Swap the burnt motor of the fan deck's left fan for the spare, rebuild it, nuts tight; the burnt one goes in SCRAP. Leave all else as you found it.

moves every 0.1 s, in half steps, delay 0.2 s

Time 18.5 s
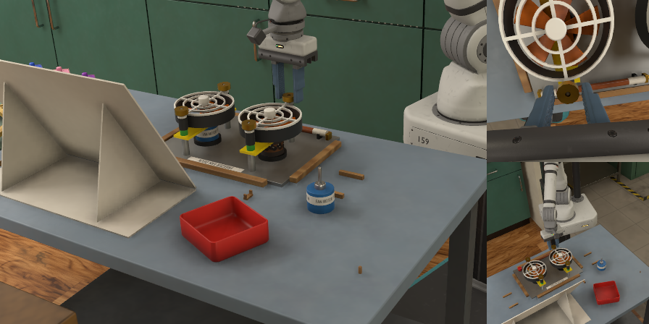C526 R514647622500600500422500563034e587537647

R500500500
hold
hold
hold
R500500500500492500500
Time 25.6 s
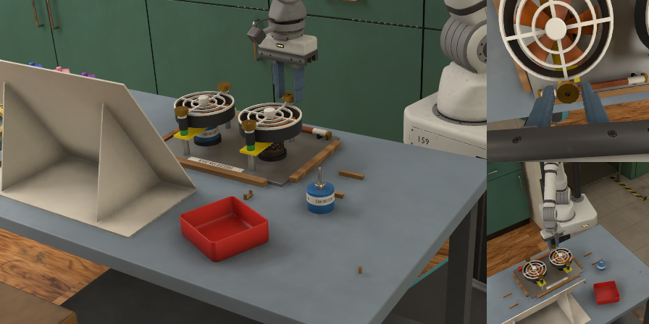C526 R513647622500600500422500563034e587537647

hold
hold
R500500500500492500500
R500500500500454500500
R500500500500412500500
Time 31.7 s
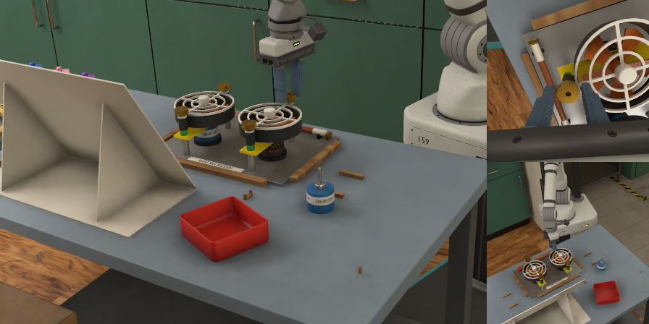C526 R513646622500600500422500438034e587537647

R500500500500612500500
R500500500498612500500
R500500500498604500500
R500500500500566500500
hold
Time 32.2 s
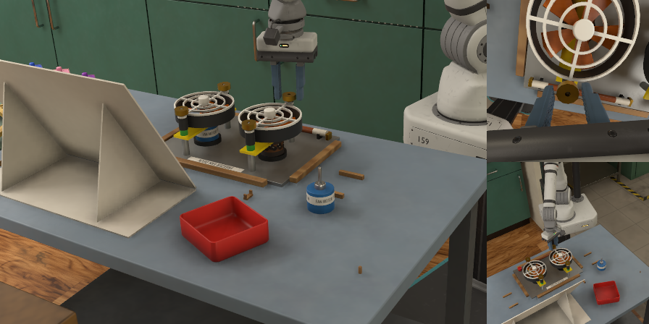C526 R513646622500600500411500546034e587537647

hold
R500498500500500500466
hold
R500500500
hold
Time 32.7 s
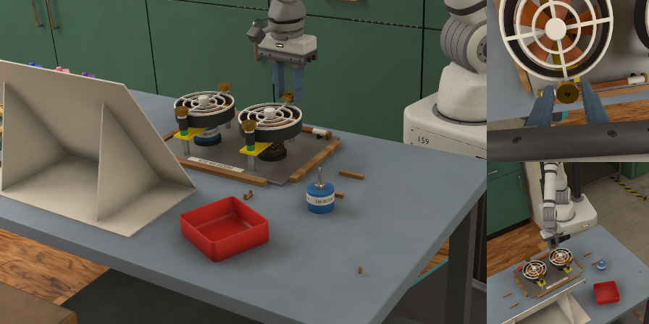C526 R513646622500600500422500563033e587537647

R500500500500492500500
R500500500500454500500
R500500500500412500500
R500500500500392500500
R500500500502388502500
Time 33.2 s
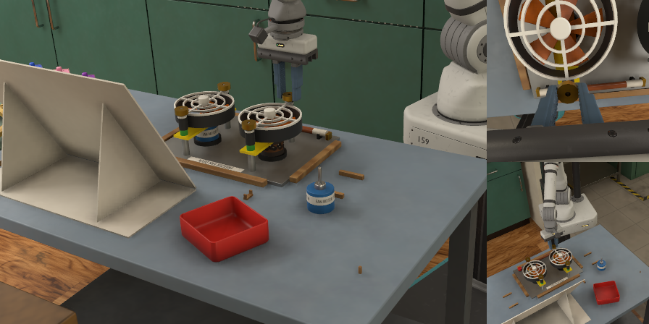C526 R513646622500600500414500551025e587537647

R500500500502388502500
R500500500502388500500
R500500500502388500500
R500500500502386502500
R500500500502386502500
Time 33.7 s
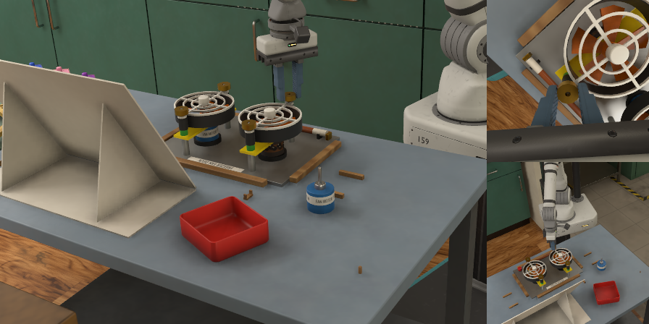C526 R513646622500600500417500444025e587537647

R500500500502388500500
R500500500502388500500
R500500502502388500500
R500500502502388500500
R500500502502388502500
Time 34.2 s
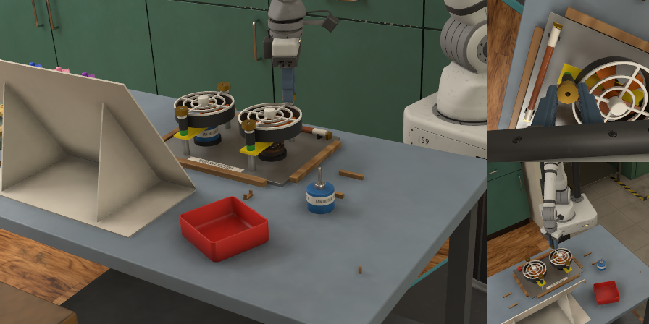C526 R513646622500600500497500400025e587537647

R500500502502386502500
R500500502502386502500
R500500502502388502500
R500500502504388503500
R500500502504388503500
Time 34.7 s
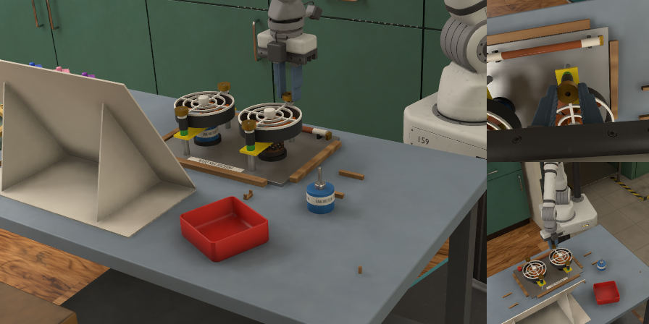C526 R513646622500600499585499448025e587537647

R500500502502388502500
R500500502502388502500
R500500502502388502500
R500500502502386502500
R500498502502394502500
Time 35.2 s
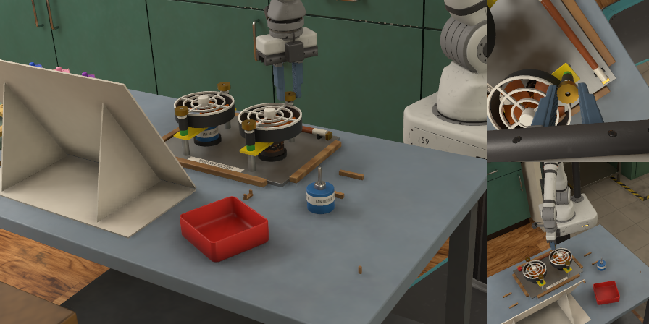C526 R513646622501600500583500556025e587537647

R500496500500434502500
R500492500500476500500
hold
R500496500
hold
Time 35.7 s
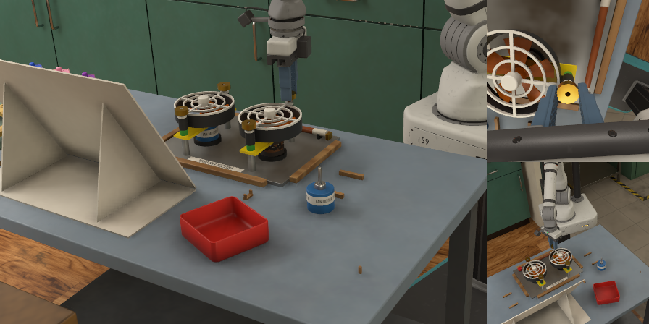C526 R513645622500600500535500594025e587537647

hold
R502488500500504500500
R504476499500510500500
R513480496500522500500
R522492492500530500500
R533502490500534500500
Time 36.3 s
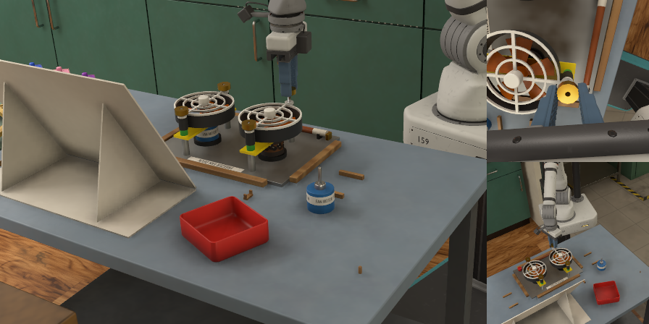C526 R514642622500600500539500592025e589536648

R541510488500536500500
R552518484498536500500
R559526481498534500500
R561530480500534500500
R561534482500536498500
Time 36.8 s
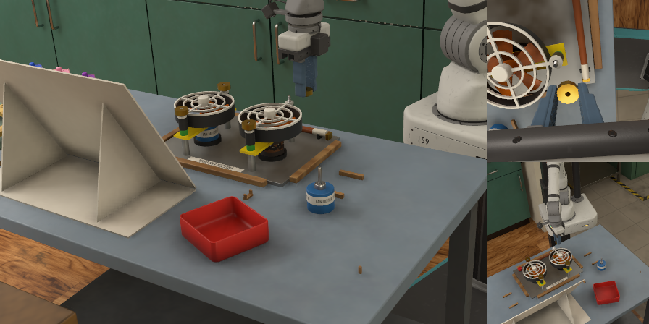C526 R525644618500600500568500574025e597534649

R559538481498536498500
R559540481498534500500
R557542481500534500500
R552546484500536500500
R544548486498536498500
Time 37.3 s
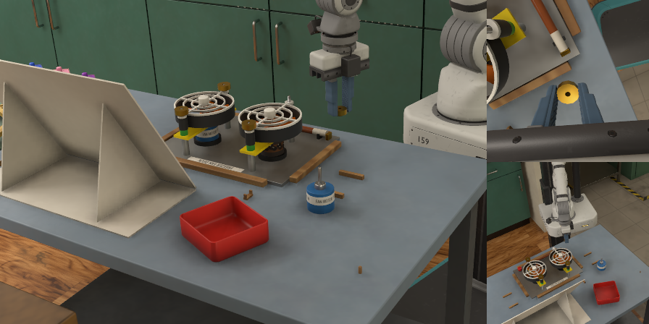C526 R541655613500600500588500548025e601534648

R535546489498534498500
R522542494500530500500
R511538496500524500500
R502528498500514500500
R500520500
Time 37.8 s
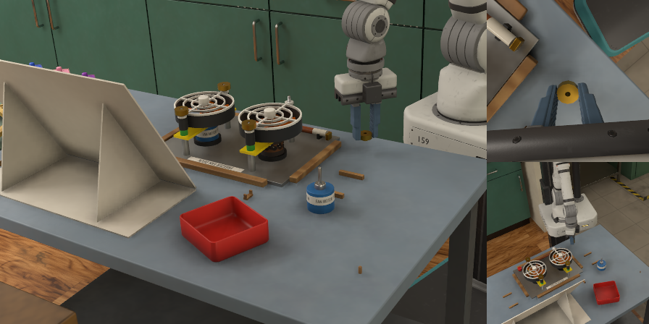C526 R550667610500600500598500519025e596535643

R500510500
R500506500500500500512
hold
hold
hold
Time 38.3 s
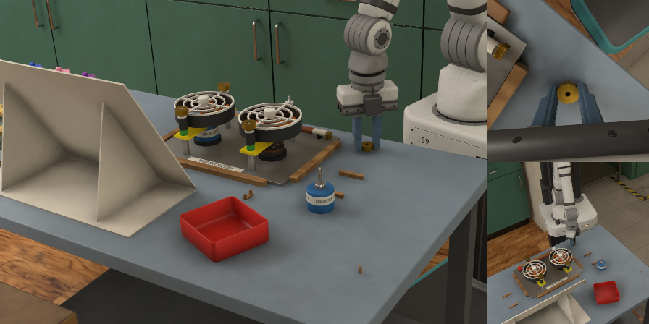C526 R551671610500600500599500515033e593536641

hold
hold
R500482502500502500503
R500464502498508500500
R494452499498520500500
R485446495500532500500
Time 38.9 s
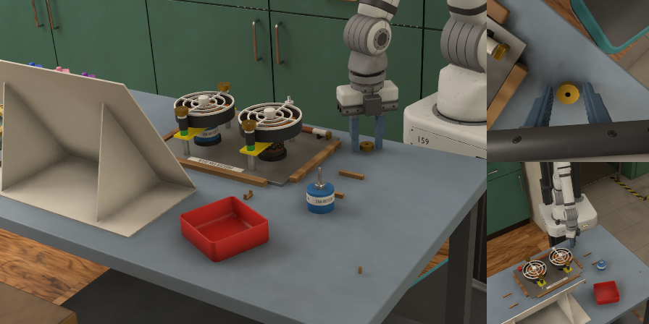C526 R550669610500600500599500514040e596535644

R471440490500536500500
R460438486500536500500
R448442483500536500500
R441450480500536500500
R437456479500536500500
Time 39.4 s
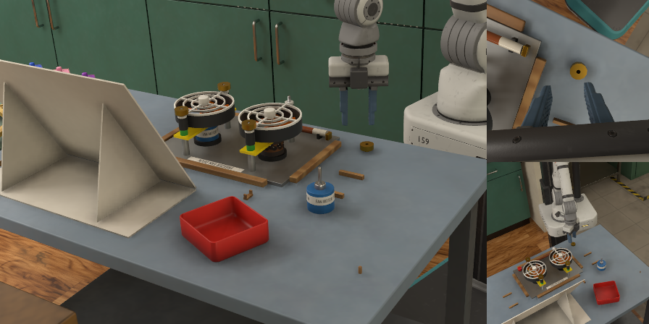C526 R545655609500600500599500487040e601534648

R435460479500536500500
R433464478500534500500
R429468478500534500500
R427474477500536500500
R427478475500536500500
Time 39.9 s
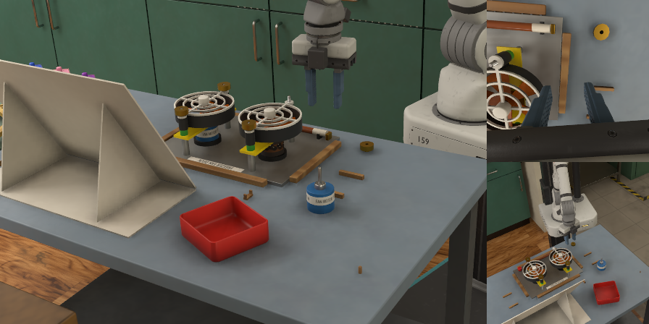C526 R526642602500600500588500452040e592536644

R427480475500536500500
R427484477500536500500
R427492477500536502500
R431498476498536502500
R443504480498534500500
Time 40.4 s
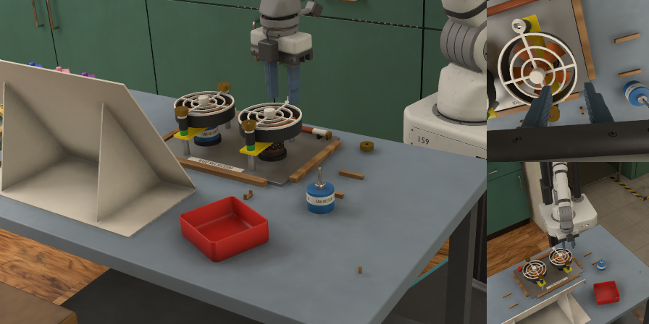C526 R506636596500600500567500426040e578541637

R454512487500534500500
R471518490500536502500
R487518495500540502500
R496510499500558500500
R498502500498576500500
